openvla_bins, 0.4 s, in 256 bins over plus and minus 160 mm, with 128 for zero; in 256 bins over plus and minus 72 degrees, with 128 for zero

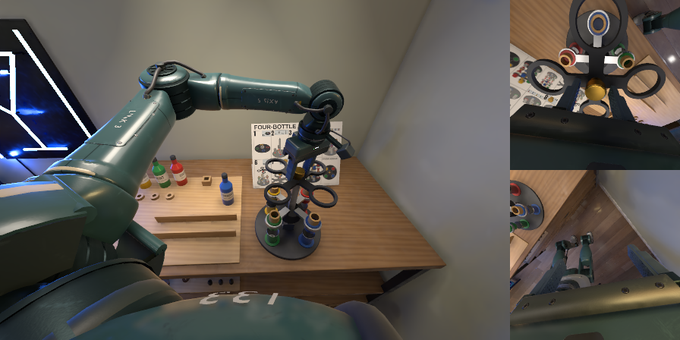R 381 93 104, 0 76 64, 87 32 -38, 110. L 123 7 486, -6 69 72, -87 32 -38, 50. Base. Head 30 40. Camera 597, 0 -77 -64

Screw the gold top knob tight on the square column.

128 128 128 128 128 128 255 127 129 127 128 71 81 56 128 128 128 128 128
